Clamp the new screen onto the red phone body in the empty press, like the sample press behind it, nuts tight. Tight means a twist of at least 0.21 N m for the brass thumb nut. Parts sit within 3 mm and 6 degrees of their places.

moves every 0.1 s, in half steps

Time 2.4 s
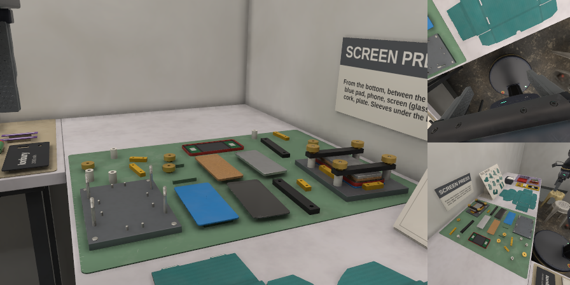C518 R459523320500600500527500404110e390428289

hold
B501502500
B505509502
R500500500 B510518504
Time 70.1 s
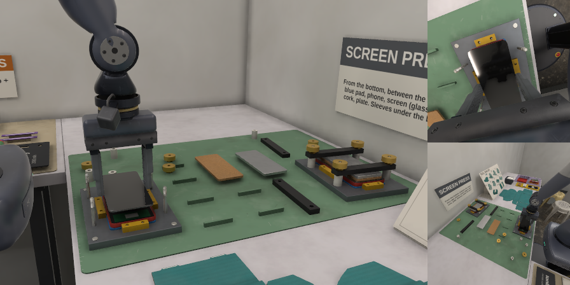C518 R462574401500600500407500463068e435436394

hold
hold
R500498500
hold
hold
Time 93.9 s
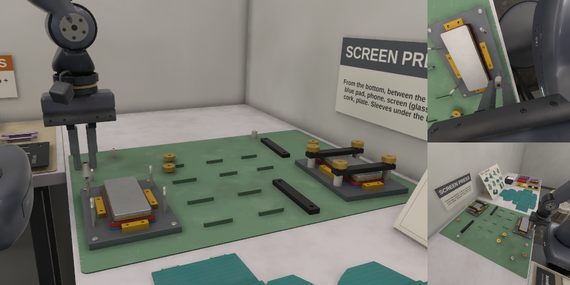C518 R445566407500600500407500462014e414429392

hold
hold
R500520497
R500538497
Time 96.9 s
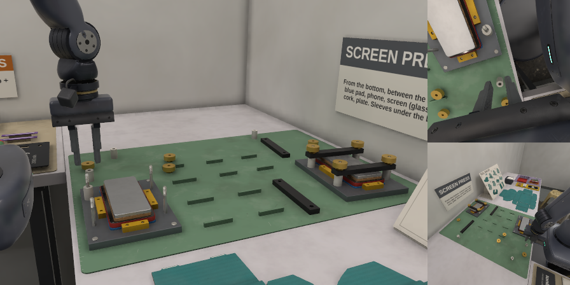C518 R437572431501600499407500462026e420434409

R493502525
R498500507
hold
hold
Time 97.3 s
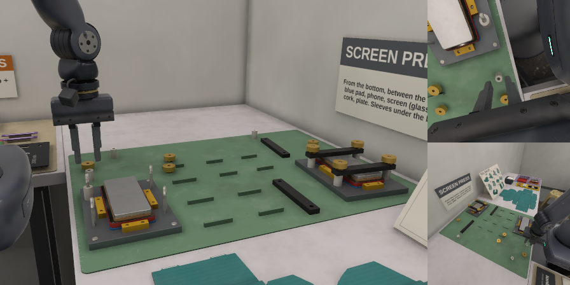C518 R437572433500600500407500463026e419434411

hold
hold
R500500497
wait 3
R502514499
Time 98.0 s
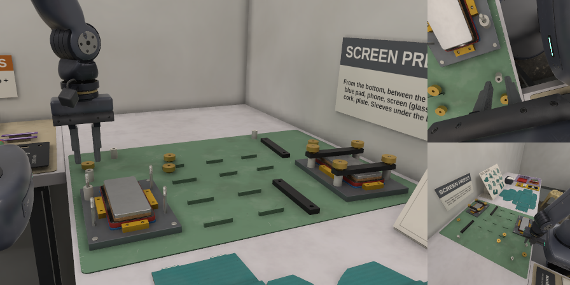C518 R437573433500600500407500462026e419434411

R500528500
R500532500
R500528500
R502518499
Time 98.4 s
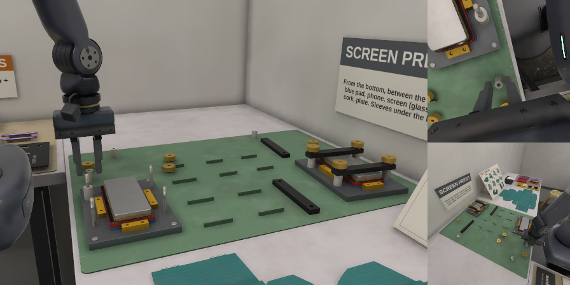C518 R437580433500600500407500462026e425438417

hold
hold
R499498498500500500486
hold
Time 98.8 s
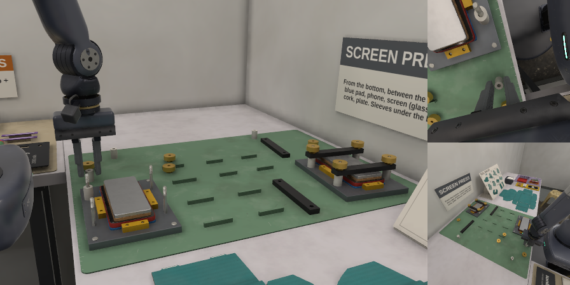C518 R437580433500600500407500462018e425439418

hold
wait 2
R502500499500500500496
hold
hold
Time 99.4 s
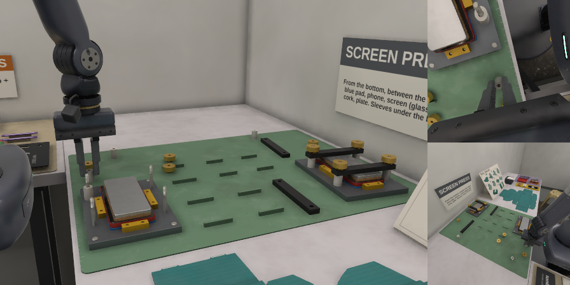C518 R437580433500600500407500462015e425439418

R499500498
R500496497
R509478495
R522458489
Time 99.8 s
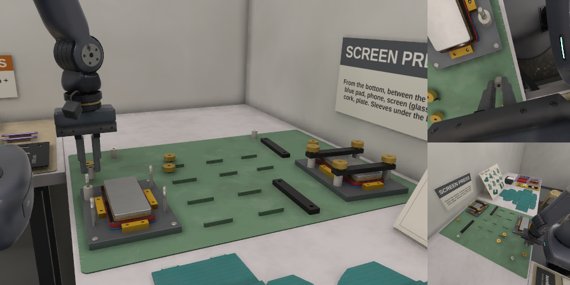C518 R438577433500600500407500462015e424437416

R543450479
R562452470
R581456461500500500500
R591460455
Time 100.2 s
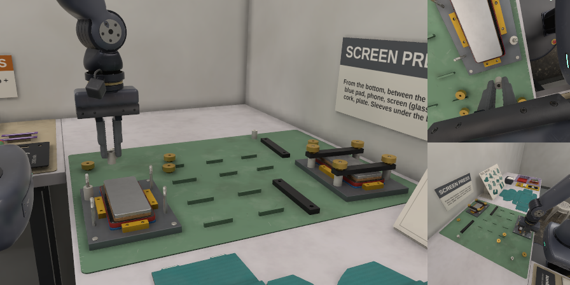C518 R453566426500600500407500462015e422433403

R591466455
R586472459
R566488469
R545504479
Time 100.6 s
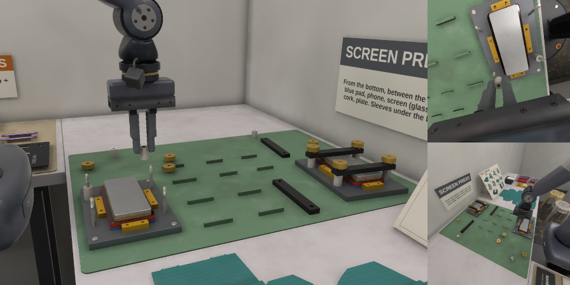C518 R469562418500600500407500462015e426433397

R525508489
hold
R499500498
hold
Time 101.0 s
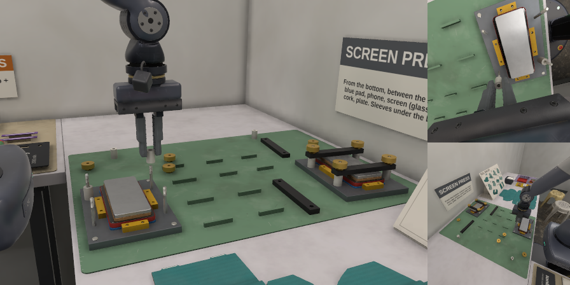C518 R471563417500600500407500462015e429434397

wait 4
R498500501
hold
hold
hold
R500502500
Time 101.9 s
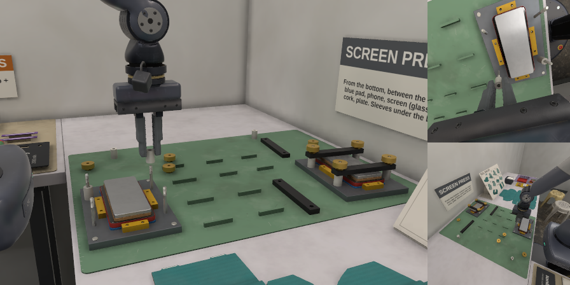C518 R471563418500600500407500462015e429434398

R500506500
R500510500
R500512500
hold
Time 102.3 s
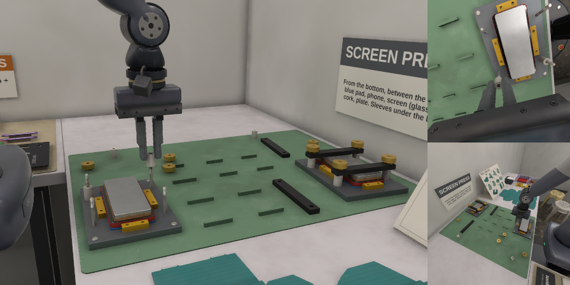C518 R471565418500600500407500462015e431435399

hold
hold
R499518498
R499538498
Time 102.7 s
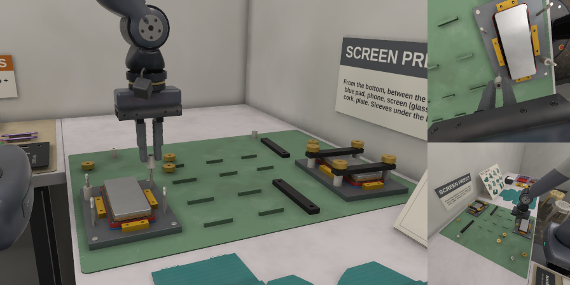C518 R471567418500600500407500462015e432435399

R499546498
R499542498
R500530500
R500518500
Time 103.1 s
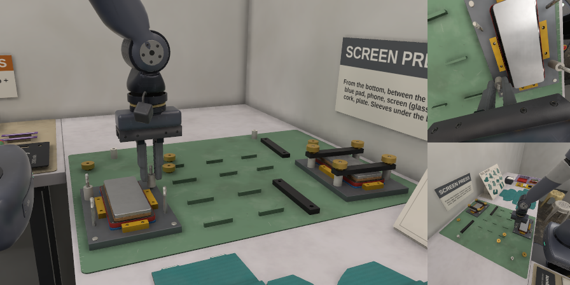C518 R471576418500600500407500462015e440440403

hold
hold
hold
R499500498500500500510
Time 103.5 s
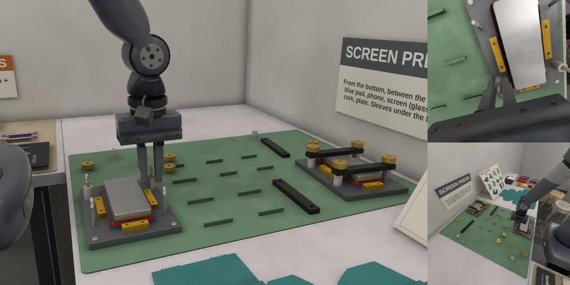C518 R471577418500600500407500462016e441440404

R499500498500500500506
hold
hold
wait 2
R491480514
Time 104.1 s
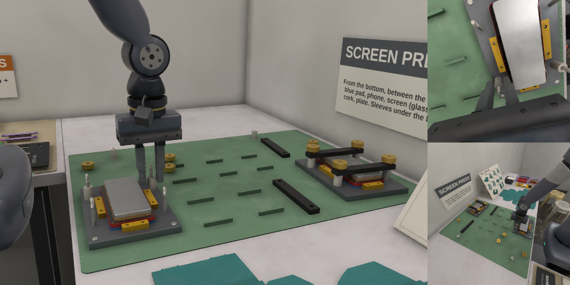C518 R471577418500600500407500462021e441440404

R481464530500500500505
R467466553
R454476572
R445486586
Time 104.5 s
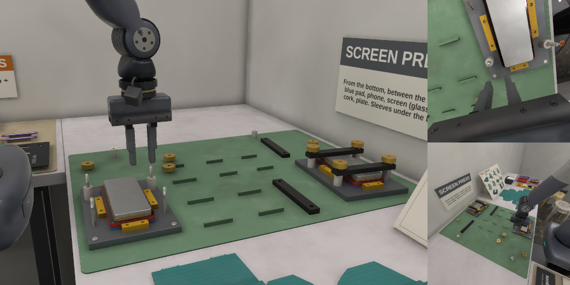C518 R466571427500600500407500462026e432437406

R438492596
R437496601
R437498601
R438500594
